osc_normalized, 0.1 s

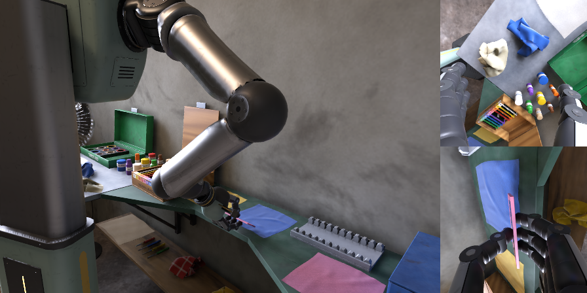R 209 -377 43, 67 -34 -66, -59 29 -76, 0, tips 0 -8 144, 23 10 146, 0 10 146, -23 10 146. L 367 372 303, -1 0 -100, 97 25 -1, 126, tips 0 76 145, 23 -74 147, 0 -74 147, -23 -74 147. Base. Camera -543 -585 454, 92 32 -24, 33 -94 2

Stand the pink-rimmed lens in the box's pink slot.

[0.010, 0.002, 0.015, 0.010, 0.021, 0.000, 1.00, 0.000, 0.000, 0.000, 0.000, 0.000, 0.000, 0.000, 0.000, 0.000, 0.000, 0.000, 0.000, 0.000, 0.000, 0.000, 0.000, 0.000, 0.000, -1.00, 0.000, 0.000, 0.000, 0.000, 0.000, 0.000, 0.000, 0.000, 0.000, 0.000, 0.000, 0.000, 0.000, 0.000, 0.000]
